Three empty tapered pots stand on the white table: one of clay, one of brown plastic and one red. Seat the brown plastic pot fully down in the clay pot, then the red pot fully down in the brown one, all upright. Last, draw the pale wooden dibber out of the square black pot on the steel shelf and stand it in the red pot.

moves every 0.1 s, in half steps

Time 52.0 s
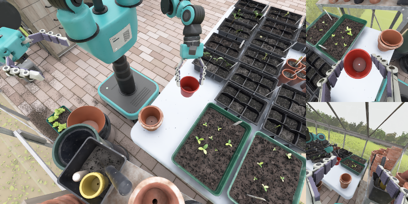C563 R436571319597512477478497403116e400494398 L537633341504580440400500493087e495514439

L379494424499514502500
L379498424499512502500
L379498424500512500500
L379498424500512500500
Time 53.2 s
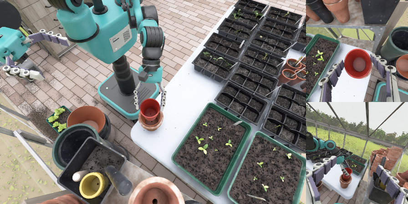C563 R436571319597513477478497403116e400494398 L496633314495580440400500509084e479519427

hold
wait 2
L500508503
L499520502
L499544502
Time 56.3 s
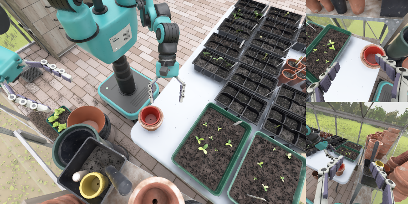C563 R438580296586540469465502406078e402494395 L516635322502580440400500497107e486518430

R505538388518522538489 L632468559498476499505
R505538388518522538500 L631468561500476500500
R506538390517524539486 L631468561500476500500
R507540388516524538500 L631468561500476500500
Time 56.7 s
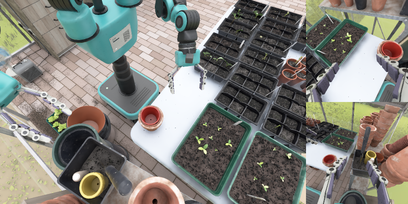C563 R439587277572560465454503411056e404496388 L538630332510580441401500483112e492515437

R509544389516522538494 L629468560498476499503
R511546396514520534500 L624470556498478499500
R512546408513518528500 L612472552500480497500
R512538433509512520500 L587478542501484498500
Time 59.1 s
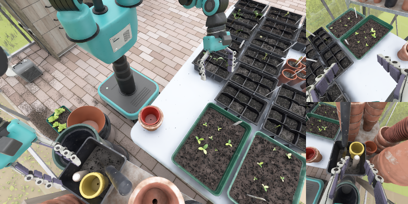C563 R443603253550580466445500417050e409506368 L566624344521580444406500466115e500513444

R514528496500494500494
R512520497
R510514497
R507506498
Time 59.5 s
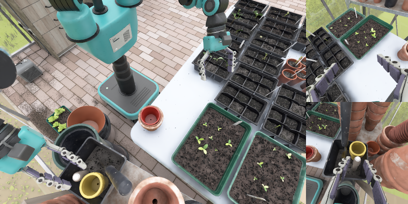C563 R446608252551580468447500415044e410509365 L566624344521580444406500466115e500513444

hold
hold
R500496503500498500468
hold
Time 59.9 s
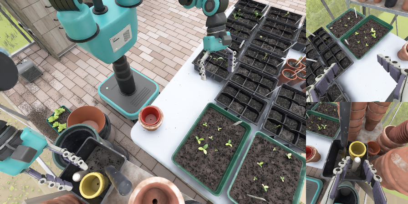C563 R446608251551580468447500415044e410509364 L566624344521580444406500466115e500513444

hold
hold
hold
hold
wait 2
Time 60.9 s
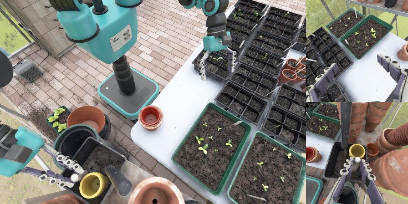C563 R447603251551580468448500415021e410508365 L566624344521580444406500466115e500513444

R511410496
R510398497
R504384501
R502374507
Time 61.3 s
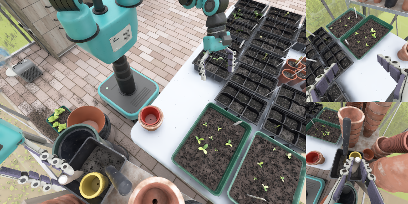C563 R449587250551580469448500415021e410505371 L566624344521580444406500466115e500513444

R508370519497500500500
R518378535496496502500
R542410562492492504500
R564446587491488505500
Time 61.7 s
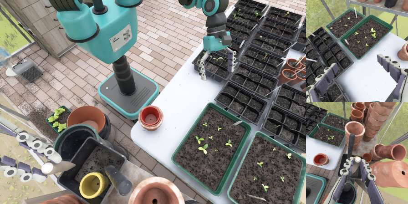C563 R453569256550580468450497414021e411500380 L566624344521580444406500466115e500513444

R580476602491486508500
R583492610490484510500
R583502610490484510500
R583512610490482510500
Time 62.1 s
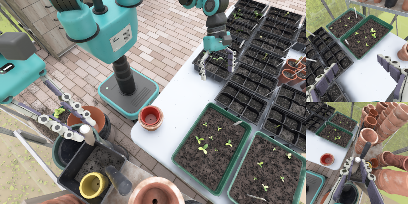C563 R465568271549581467457490411021e413494395 L566624344520580444406500466115e500513444

R582522609490482512500
R582532606490480512500
R578544604489478514500
R575554601487478513500
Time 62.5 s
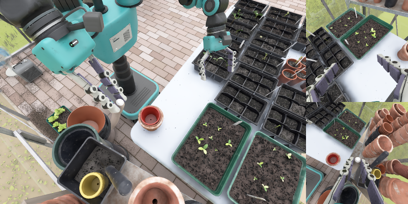C563 R479574288546582467467481407021e413492405 L566624344521580444406500466115e500513444

R573562597487478513500
R570568595487478513500
R569570593489478514500
R569572593489478514500
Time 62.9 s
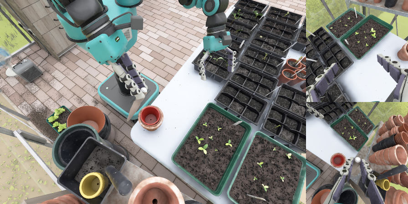C563 R492587306543583466483471406021e413492409 L566624344521580444406500466115e500513444

R570572592489478514500
R570572592487476513500
R568574591487478513500
R565578588489478514500
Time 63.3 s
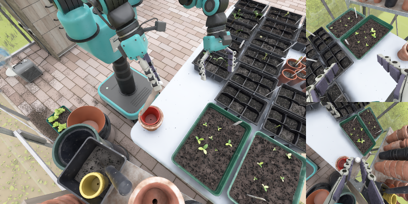C563 R504600320541584465497463407021e417492407 L566624345521580444406500466115e500513444

R555582575490482512500 L499496502
R542582559493486509500
R526570538
R514550521499494504500
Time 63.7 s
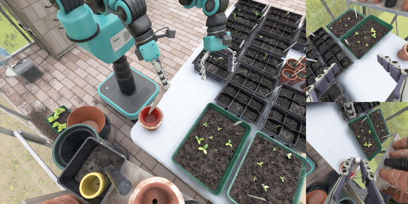C563 R511613329540584464506458409021e426494402 L566624344521580444406500466115e500513444

R504528511
hold
R498500503500500500500
R499496502
hold
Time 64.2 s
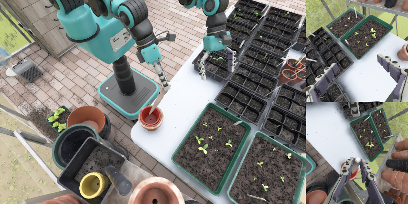C563 R511616330539585464507459409021e429496400 L566623344521580444406500466115e500513444

hold
hold
hold
R500498500
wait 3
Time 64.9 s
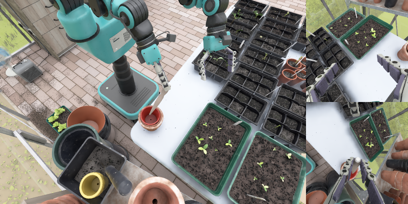C563 R512616330539585464507459409021e430496400 L566623344521580444406500466115e500513444

hold
R497508500
R494522498
R489546494
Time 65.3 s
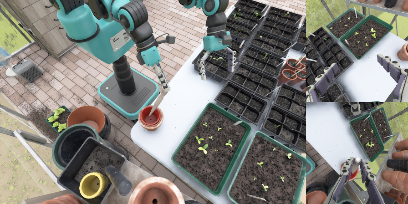C563 R511618329539585464507459409021e431496399 L566623345521580444406500466115e500513444

R488566490
R486572489
R486566492
R487552494
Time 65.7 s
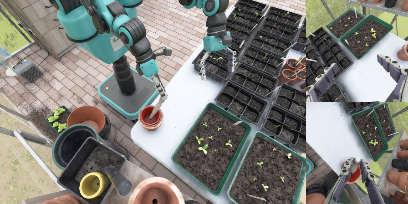C563 R509631327540585464507458409021e439501391 L566624344520580444406500466115e500513444

R490540497
R493526497
R496518499
hold
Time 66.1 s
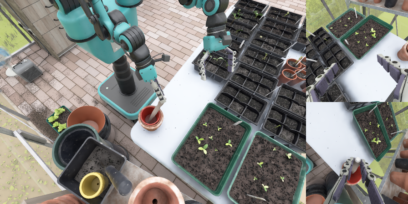C563 R508636326539585464507459409021e443505386 L566623344521580444406500466115e500513444

R499502502
hold
hold
R499496502500500500528
hold
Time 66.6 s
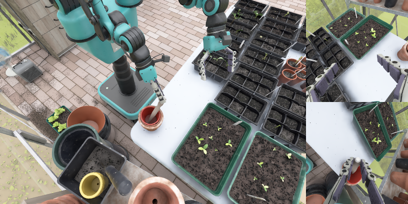C563 R508636326539585464507459409022e443505386 L566623344521580444406500466115e500513444

hold
hold
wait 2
R496492505500500500506
R493482509
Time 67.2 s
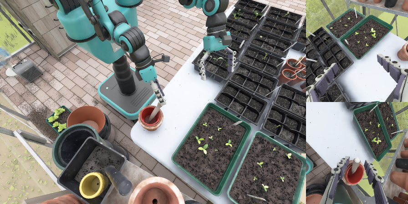C563 R508636326539585464507459409050e443505386 L566623344521580444406500466115e500513444

R481462518500500500521
R469438529
R452418544498500499540
R438408558498500499533
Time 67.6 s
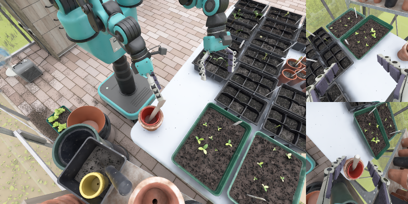C563 R505630329539585465507459409070e435499393 L566624344520580444406500466115e500513444

R430408565498500499528
R429414566
R438430555500500500514
R453448542
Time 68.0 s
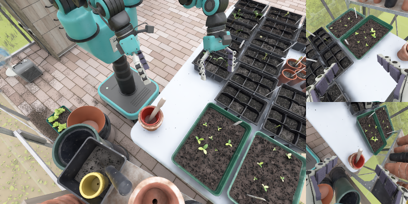C563 R493614340539585464507459409116e415492411 L566623345520580444406500466115e500513444

R470468527
R486482514
hold
hold
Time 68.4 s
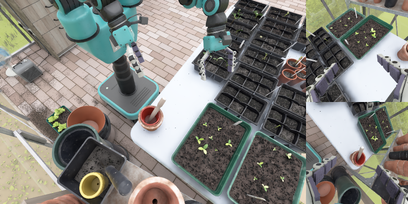C563 R489610344539585465507459409116e408491417 L566624344520580444406500466115e500514444

hold
hold
hold
hold
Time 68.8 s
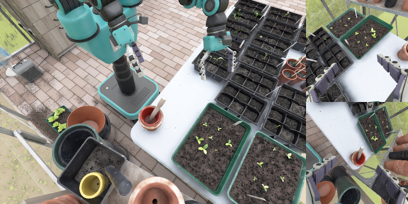C563 R489610344539585465507459409116e408491418 L566623344521580444406500466115e500513444

hold
hold
hold
hold
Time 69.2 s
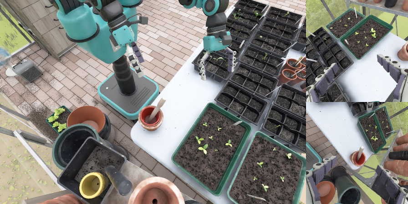C563 R489610344539585465507459409116e408491418 L566623344521580444406500466115e500513444

done
